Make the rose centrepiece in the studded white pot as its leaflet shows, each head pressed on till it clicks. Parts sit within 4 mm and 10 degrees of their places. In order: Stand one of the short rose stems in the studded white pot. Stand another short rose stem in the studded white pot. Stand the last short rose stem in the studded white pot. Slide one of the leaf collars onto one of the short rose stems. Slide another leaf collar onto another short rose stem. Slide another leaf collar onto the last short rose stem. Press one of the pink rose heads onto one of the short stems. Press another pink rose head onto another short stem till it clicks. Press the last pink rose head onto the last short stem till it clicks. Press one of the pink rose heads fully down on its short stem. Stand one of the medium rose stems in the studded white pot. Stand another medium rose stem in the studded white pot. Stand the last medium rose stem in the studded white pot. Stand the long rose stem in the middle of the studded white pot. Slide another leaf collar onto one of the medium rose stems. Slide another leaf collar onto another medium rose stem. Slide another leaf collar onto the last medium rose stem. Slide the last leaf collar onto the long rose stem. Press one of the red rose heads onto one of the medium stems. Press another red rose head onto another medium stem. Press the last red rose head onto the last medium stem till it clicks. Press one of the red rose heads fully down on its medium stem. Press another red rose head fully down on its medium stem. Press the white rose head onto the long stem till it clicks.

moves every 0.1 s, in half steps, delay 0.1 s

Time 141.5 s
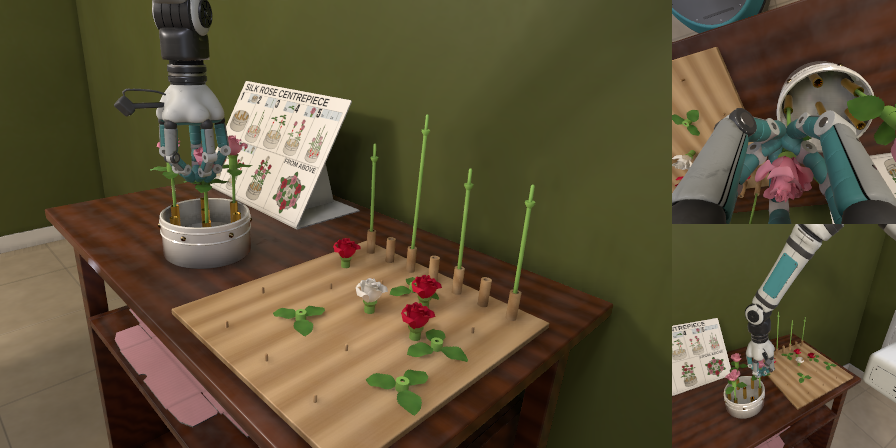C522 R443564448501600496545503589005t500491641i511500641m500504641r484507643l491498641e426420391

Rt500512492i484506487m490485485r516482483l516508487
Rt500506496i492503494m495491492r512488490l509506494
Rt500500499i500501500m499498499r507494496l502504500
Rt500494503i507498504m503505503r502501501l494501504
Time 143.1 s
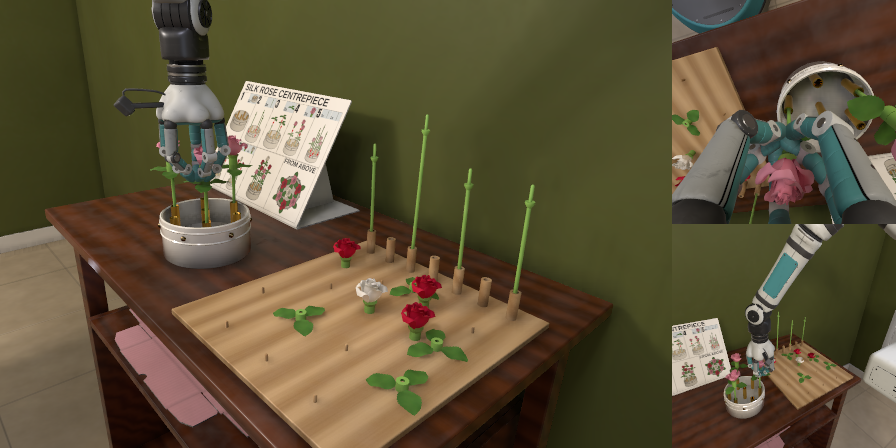C522 R442564448501600496545503589005t500491642i511499642m500504641r484508643l490497642e426420391

hold
Rt500508496i489503493m494493494r510490491l508506494
Rt500520487i472508479m485481480r519477477l523510480
Rt500527480i465510468m480474468r524470465l531512468
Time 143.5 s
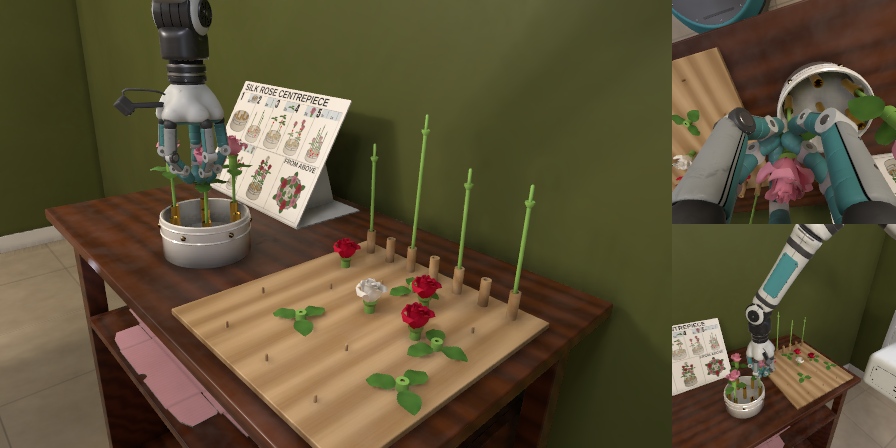C522 R442564448501600496545503589005t500490642i512498642m501504642r484508644l490498642e426420391

Rt500519485i474508477m484479476r520475473l524511476
R499488497t500513491i483505486m490485485r515482483l517509485
R501476498t500507495i491503493m495491491r511488490l510506492
R503466499502500501500t500501499i499500499m500498498r506495496l502504499
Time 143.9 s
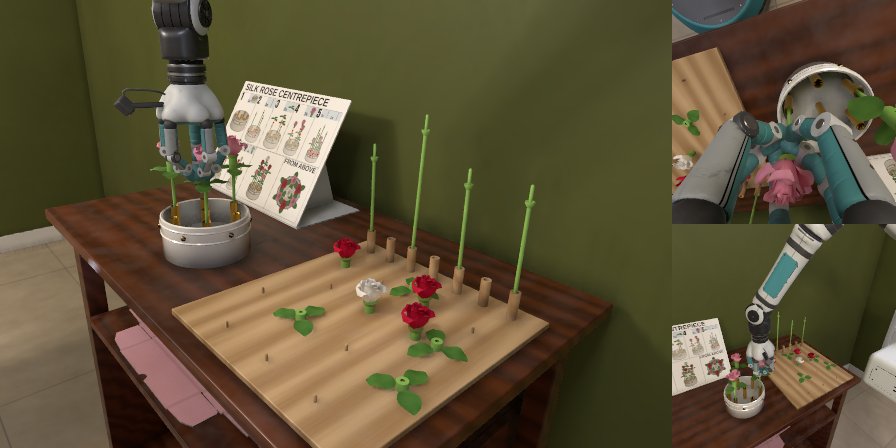C522 R442563448501600496545503589003t500493641i509500640m499504641r485506642l491498640e426419390

R503464499504500502500t500495502i507498504m504504503r501502501l494501504
R503462504504500502500t500495503i507497504m504505504r500502502l493501504
R505464504505500503500t500496502r501501501l494501503
R505474504t500505497i493502496m497494496r507492494l505504496
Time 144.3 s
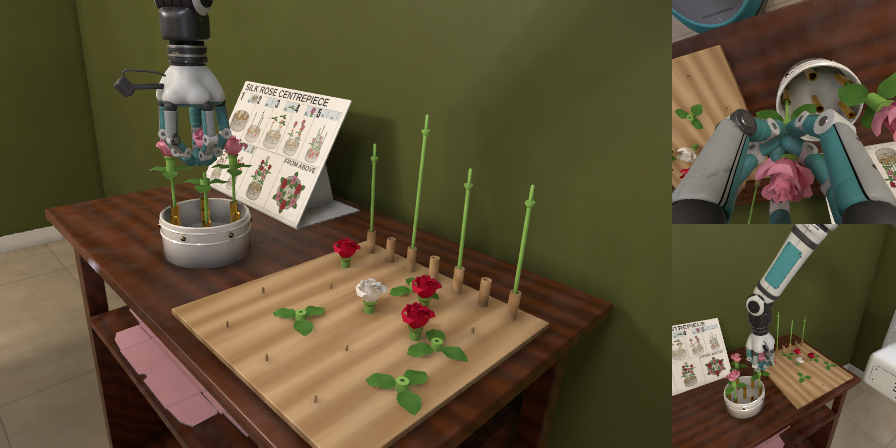C522 R443556449500600498545502589010t500488643i515498643m502507643r484510645l488497643e425414387

R502488501t500495502i507497503m503503503r497504501l490498503
Rt500498503i504498503m503502503r499503502l494499504
Ri504497504r499503503
Rt500502501i499499501r505498501l500499501
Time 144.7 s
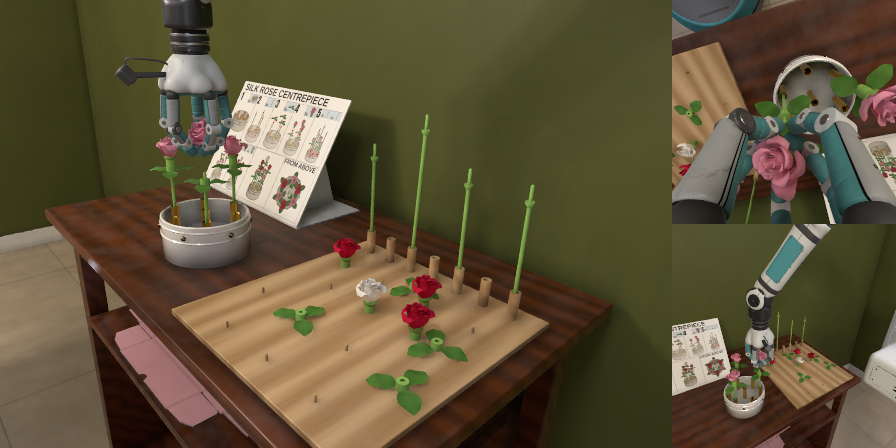C522 R444552450500600500545500589014t500485645i518496645m504509645r484512645l482496646e426413385

R509502491500508500500i497500500m501500501r504499500l504500500
R524510482501522498500t500502500i496501500r504498500l505500500
R541520475503540499500i496501500r504498500
R557530467502556501500i496501500r504497500l504501499
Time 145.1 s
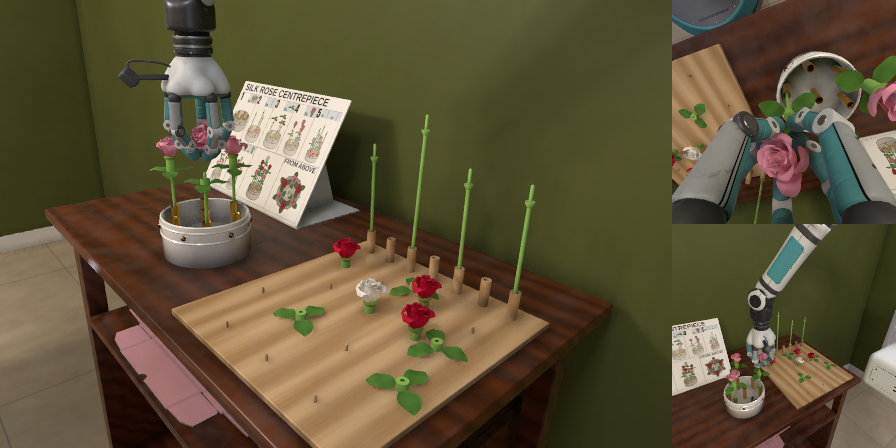C522 R447554448500600500555500583012t500487647i516496647m506510647r488512647l484496647e428413385

R567536461500562500500t500507496i490503494m494491493r507492494l511503493
R570542460500564500500t500517488i477507483m485478481r515481482l524507482
R567546461500564500500t500522484i472509476m481473474r518476475l530509475
R564550462500562500500t500518487i476508480m484478478r516480480l525508480
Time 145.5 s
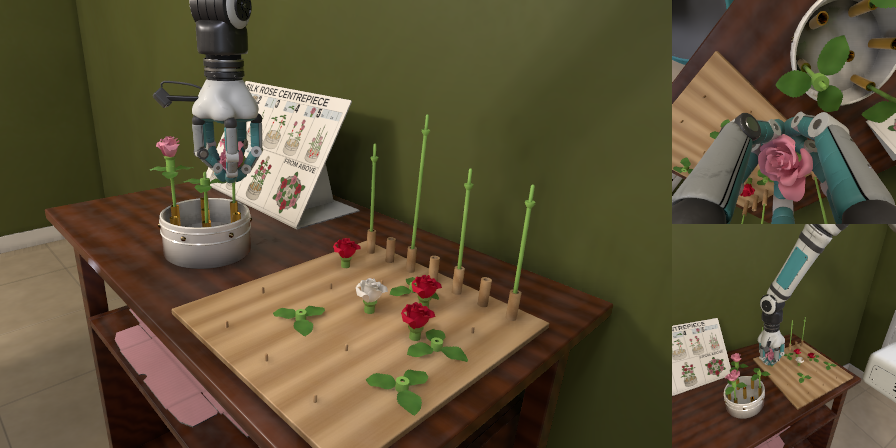C522 R460562441500600500584500554002t500491644i510497644m504506644r492508644l490497644e436417385

R562556463501558498500t500521485i472509476m483475474r518477476l528510476
R558560465501556498500t500523482i470510473m482474471r520475473l531510472
R552566469501550498500
R546574473501542498500
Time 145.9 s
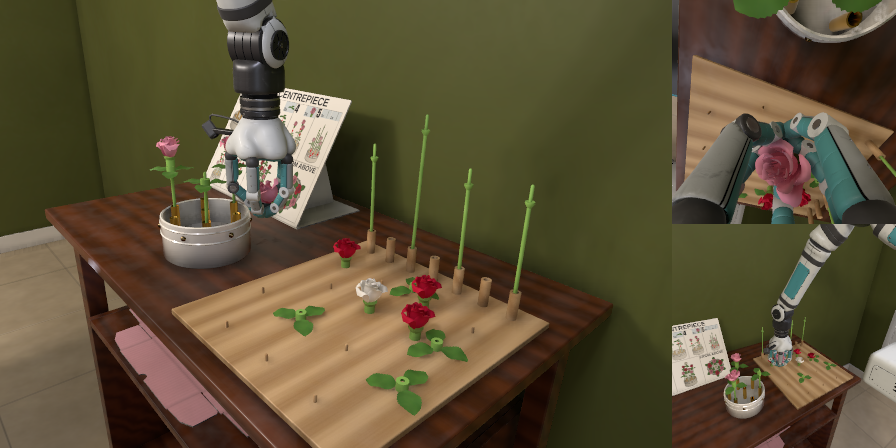C522 R474575433500600500599500510000t500493643i509497643m503505643r493507643l491497643e446426386

R535578477500534500500t500522483m482474472l530510474
R526580483500526500500i471509474r520476474
R516570490501516498500
R507554494i471509475m482475473
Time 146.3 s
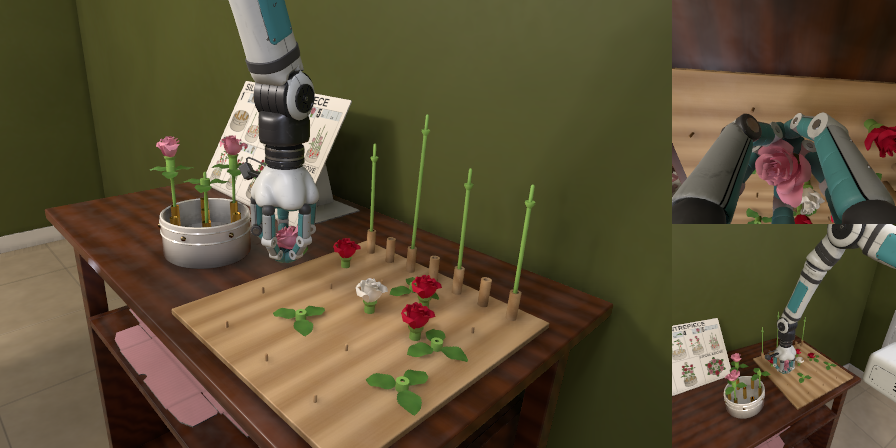C522 R482593429500600500599500483000t500493643i509497643m503505643r493507643l492497643e455440389

R502530496t500521484i472509475r519476475l529509474
R500510496
Ri472509476m483475474l529509475
hold
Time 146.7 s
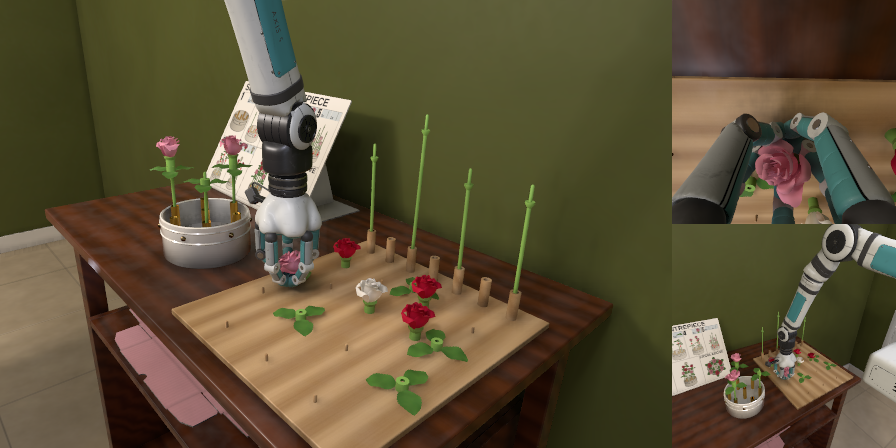C522 R483601428500600500598500480000t500493643i509497643m503505643r493507643l492497643e457447390

Rt500518486i476508481m485478478r517479479l525508480
R501498498500502500500t500492500i508497504m505507501r495507500l491497504
Rt500489500
Rt500492500m505507501r495507500
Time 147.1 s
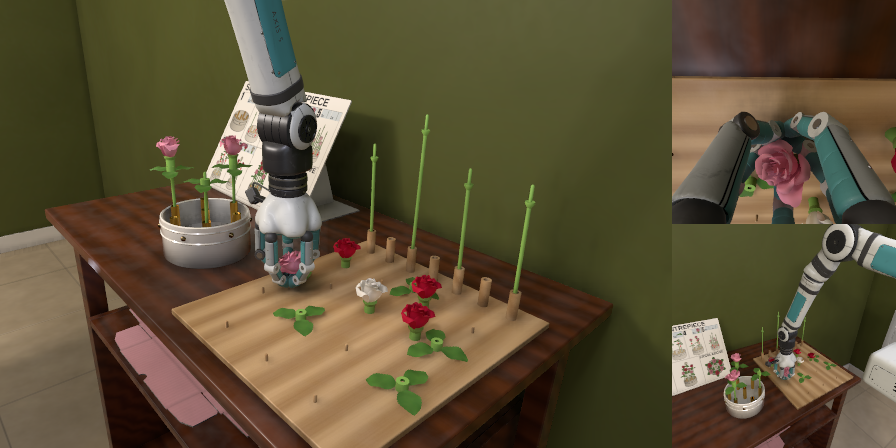C522 R483601428500600500598500480006t500489643i512496644m504507643r491510643l489496645e457447390

Rt500497501i504499501m505507500r496507499
Rt500502501m505507500r496507499
Rt500501502m505506500r495508500l499500500
Rt500499502m507508501r493511503
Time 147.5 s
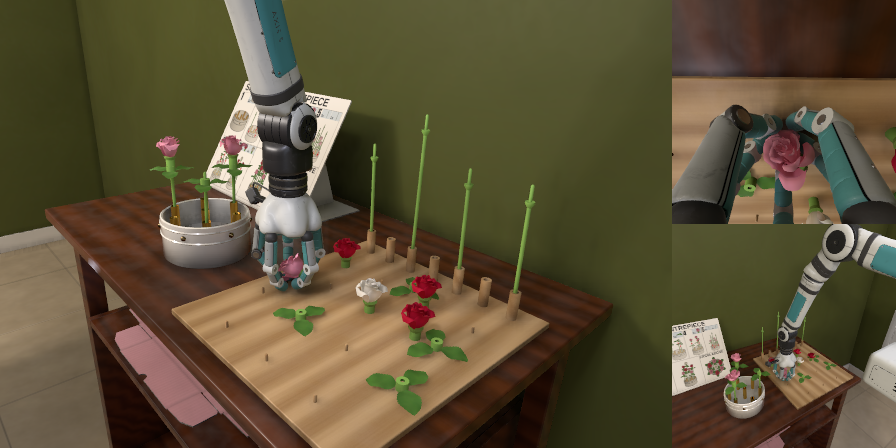C522 R483601428500600500598500480022t500484644i517494646m510515643r486518642l483494647e457447390

Rm507509502r492513504
Rt500498501m508510502r491513503
Rm508511502r493510502
Rm508511502
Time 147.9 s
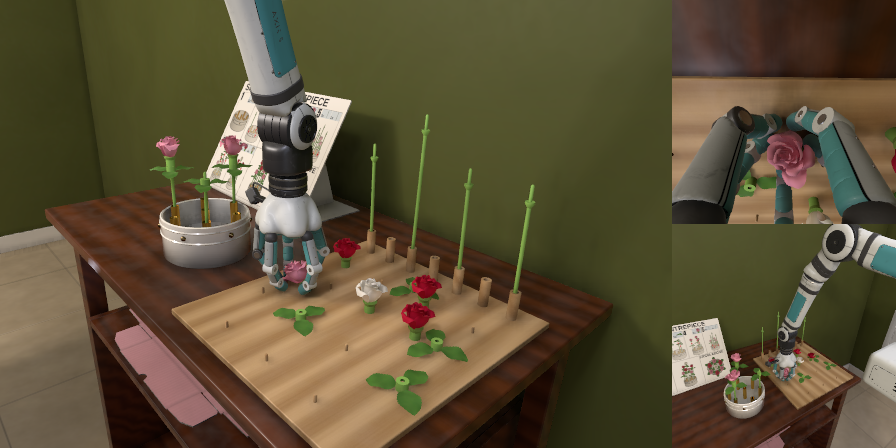C522 R483601428500600500598500480046t500482646i517494646m520527646r476533646l483494647e457447390

Rm507509501
Rm502503500r498503500
Rm510513501r490514501
Rm510514501
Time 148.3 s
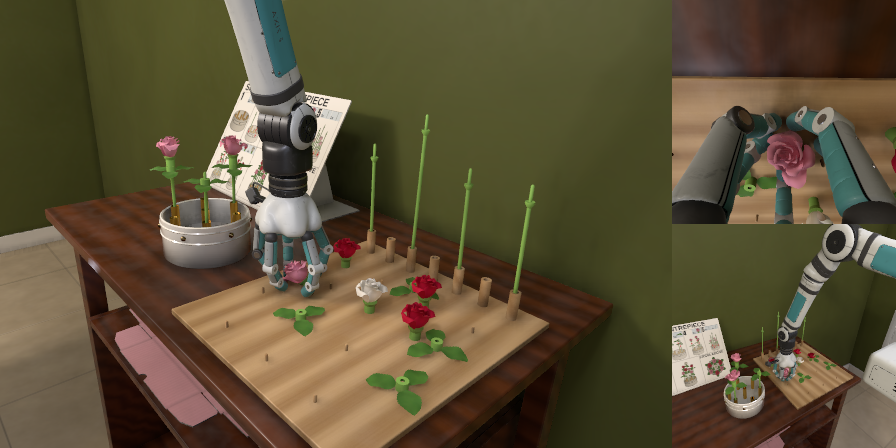C522 R483601428500600500598500480058t500482646i517494646m526536647r471539647l483494647e457447390

Rm510513500r491512500
Rm506509499
hold
hold
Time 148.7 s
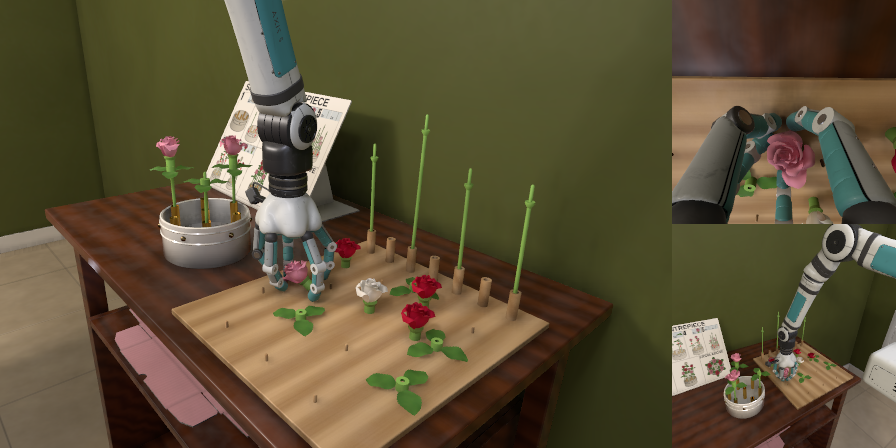C522 R483601428500600500598500480078t500482646i517494646m536549647r463550647l483494647e457447390

hold
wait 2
R501494498
R502492496
R504490495
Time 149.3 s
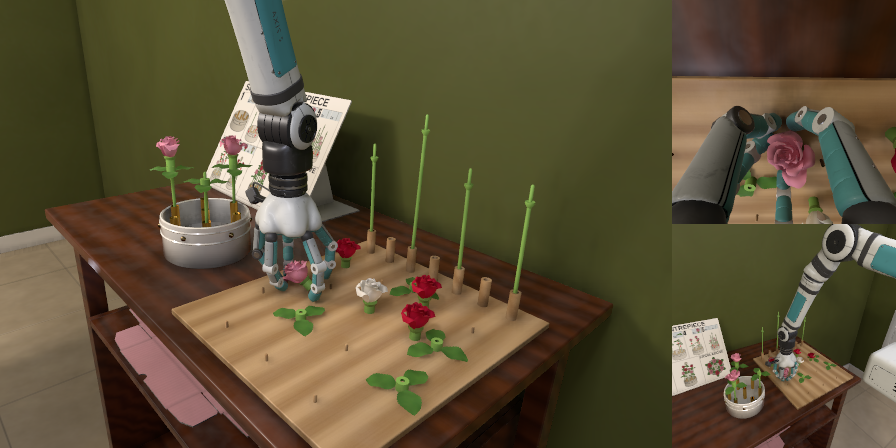C522 R484600428500600500598500480080t500482646i517494646m537551647r463551647l483494647e457446390

R504490495
R504488495
R507488494
R510488493
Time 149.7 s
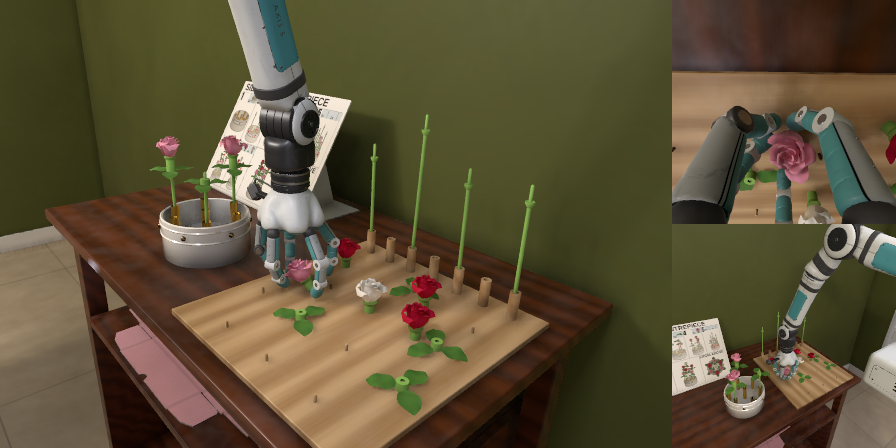C522 R485598428500600500598500480080t500482646i517494646m537551647r463551647l483494647e457445389

R508490493
R507490494
R507492494
R508494493
